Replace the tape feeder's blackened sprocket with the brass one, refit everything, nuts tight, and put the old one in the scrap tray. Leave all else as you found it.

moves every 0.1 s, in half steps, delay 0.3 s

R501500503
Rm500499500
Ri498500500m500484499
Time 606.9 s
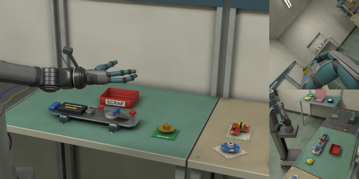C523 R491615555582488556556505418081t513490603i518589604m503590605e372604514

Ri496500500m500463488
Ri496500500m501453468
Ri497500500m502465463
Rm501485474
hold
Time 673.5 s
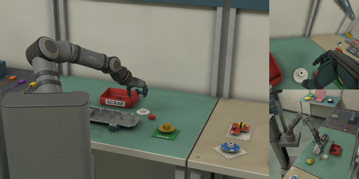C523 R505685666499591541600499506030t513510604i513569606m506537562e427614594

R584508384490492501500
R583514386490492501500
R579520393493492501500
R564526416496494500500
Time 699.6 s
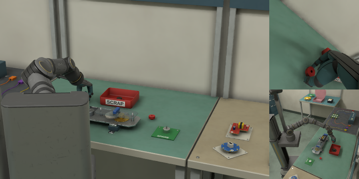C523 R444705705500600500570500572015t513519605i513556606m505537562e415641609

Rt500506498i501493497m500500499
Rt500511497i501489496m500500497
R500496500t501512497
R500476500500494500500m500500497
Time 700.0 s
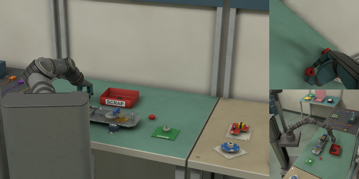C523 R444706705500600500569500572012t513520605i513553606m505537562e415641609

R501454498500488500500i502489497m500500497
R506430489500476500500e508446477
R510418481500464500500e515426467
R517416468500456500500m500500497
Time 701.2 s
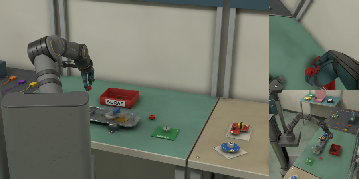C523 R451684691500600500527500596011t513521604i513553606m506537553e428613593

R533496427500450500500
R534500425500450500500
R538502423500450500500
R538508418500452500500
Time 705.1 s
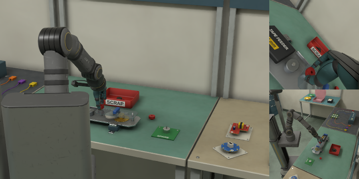C523 R464692660500600501529499596012t513521604i513553606m506538552e439600572

R493500487t500497500i500501500
R506500469t500494500i500507499m500499503
R519500453t500496500i500506498m500499506
R519500444t500499500m500498506
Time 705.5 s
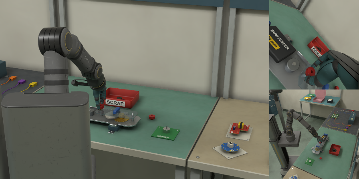C523 R464692659500600500529500596016t512519605i513558606m506538552e439600572

R508500447m500500505
R485500465i501492499m500500504
R467500489i501490499
R459500517i502491500m500500502
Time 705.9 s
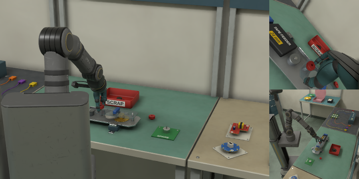C523 R466691653500600500529500596026t512515604i512571605m506536558e442599565

R460500540500500500500i502494500
R473500549
R491502550i501505502
R516502534i500508502
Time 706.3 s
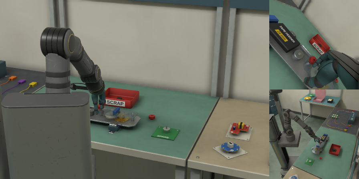C523 R462691651500600500530500595018t512516605i513557604m506536562e441598564

R535500512i499510502
R542500486i499509502
R542500464i498507501
R528502452
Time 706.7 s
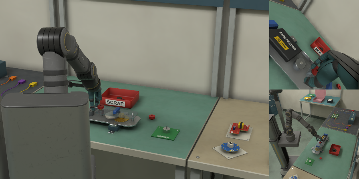C523 R460692657500600500529500596018t512516605i515557604m506536562e440600570

R511502451i498495500
R486502467i499490500
R469500490i500489500
R461500517i502489499
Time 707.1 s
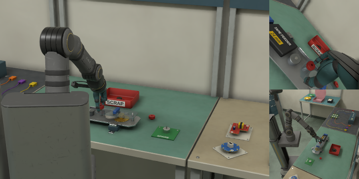C523 R466691653500600500530500595026t512516605i512573606m506536562e443599565

R458500539i502492499
R471500550
R491502550i500505501
R518502535i500508501
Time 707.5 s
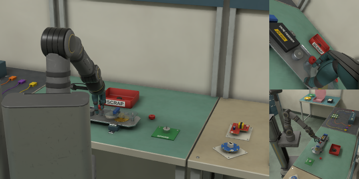C523 R462692651500600500530500595018t512516605i512557605m506536562e442598564

R534500516i499511502
R542500489i499511501
R545500468i498509501
R530502453
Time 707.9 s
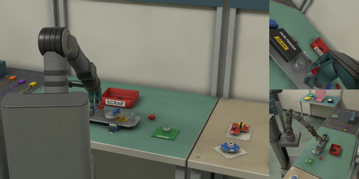C523 R460692657500600500529500596017t512516605i514555604m506536562e440600570

R511502451i498497500
R485502465i499493500
R467500485i500491500
R459500512i502490500
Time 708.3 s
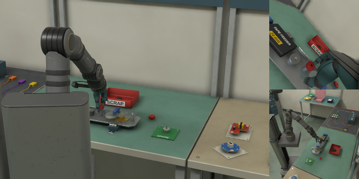C523 R466692653500600500530500595025t512516605i512572605m506536562e443599565

R456500535i502491499
R466500550
R490502552i501503501
R517502539i500507502
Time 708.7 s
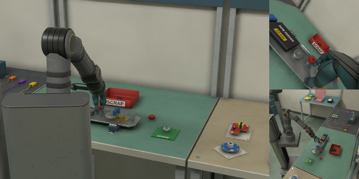C523 R463692650500600500531500595019t512516605i512559605m506536562e442598564

R537500520i499510502
R546500491i499510501
R548500467i498508501
R534502450i498504500
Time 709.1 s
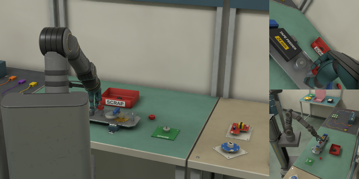C523 R460692657500600500529500596017t512516605i514556605m506536562e441600570

R515502447i497497500
R484500462i499493500
R465500485i500492500
R457500513i501493499
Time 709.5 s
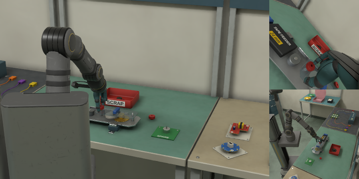C523 R466692653500600500530500596025t512516605i512571606m506536562e443599565

R455500537i501493499
R464502553i501497499
R487502557
R513502548i500507501
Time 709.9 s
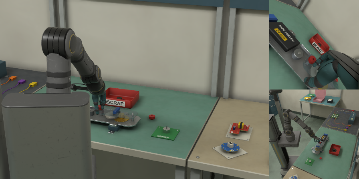C523 R463692650500600500531500595019t512516605i512560605m506536562e443598564

R528500533i500509502
R532500517i500507501
R529500509i500504501
Ri499500500
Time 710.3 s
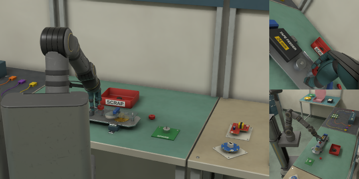C523 R460692658500600500530500595019t512516605i513559604m506536562e442600570

hold
hold
R502498501i500499500
hold
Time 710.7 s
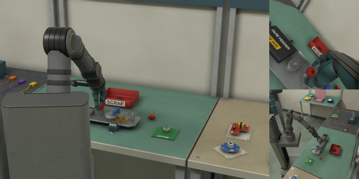C523 R464692660500600500530500595021t512516605i513564605m506536562e443600572

hold
R502500501500502500500t500503500i500497500
R502500501500504500500t500505500i500495500
R502500501500506500500t500505500i500495500
R500500500500506500500t500505500i500495500
R500500500500508500500t500504500i500495500
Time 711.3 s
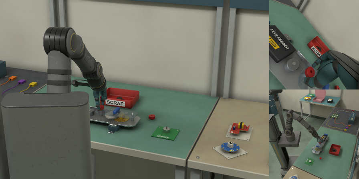C523 R465692660500600500530500595019t512517605i512561605m506536562e443600572

R500500500500512500500t500502500i500495500
R500502500500520500500t501507498i501492498
R500502500500528500500t503524491i504477490m500500498e466504509
R500502500498534499500t505537481i507465480m500500497
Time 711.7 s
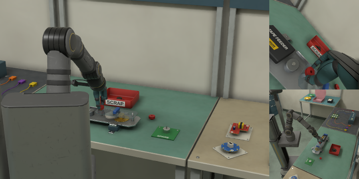C523 R465692660500600500534500594012t512522605i512556606m506536562e442600572

R500500500498538499500t506539478i508462476
R502498501500540500500t507539478i509461476m500500497
R502498501500540500500
R502498501500540500500i508461475m500500497
